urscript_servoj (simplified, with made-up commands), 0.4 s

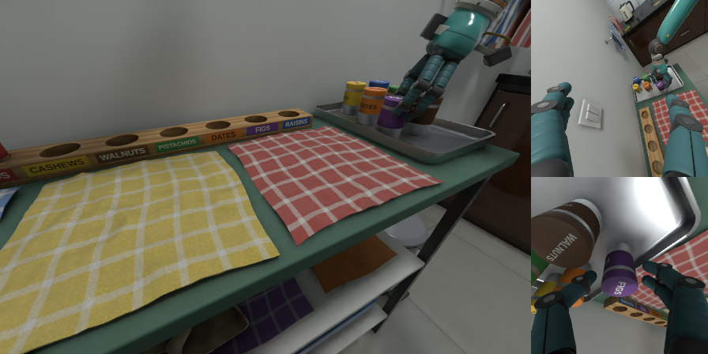R joints 33 114 -36 107 -58 44 48, 433 -455 70, 25 24 -94, -71 70 -1, 64, tips 0 -41 145, 12 40 146, -12 40 146. L joints 148 53 -86 94 130 -32 46, 468 -160 499, 25 -87 -43, -78 8 -62, 126, tips 0 75 145, 12 -74 147, -12 -74 147. Torso joints 424. Base. Head -26 34. Camera 181 -39 176, 75 -37 -55, -44 -90 0
right: servoj([0.5741, 1.9865, -0.6317, 1.8665, -1.0172, 0.7746, 0.8354])
right: rq_move(127)
right: set_thumb([0.000, -0.041, 0.145])
right: set_index([0.012, 0.040, 0.146])
right: set_middle([-0.012, 0.040, 0.146])
left: servoj([2.5786, 0.9244, -1.5051, 1.6443, 2.2674, -0.5505, 0.7984])
left: rq_move(0)
left: set_thumb([0.000, 0.075, 0.145])
left: set_index([0.012, -0.074, 0.147])
left: set_middle([-0.012, -0.074, 0.147])
set_torso([0.424])
set_base([0.000, 0.000, 0.0000])
set_head([-0.4572, 0.5879])

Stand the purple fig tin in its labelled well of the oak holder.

right: servoj([0.5771, 1.9662, -0.6139, 1.8707, -1.0669, 0.7909, 0.8892])
right: rq_move(148)
right: set_thumb([0.000, -0.036, 0.145])
right: set_index([0.012, 0.035, 0.146])
right: set_middle([-0.012, 0.035, 0.146])
set_base([0.000, 0.000, 0.0001])
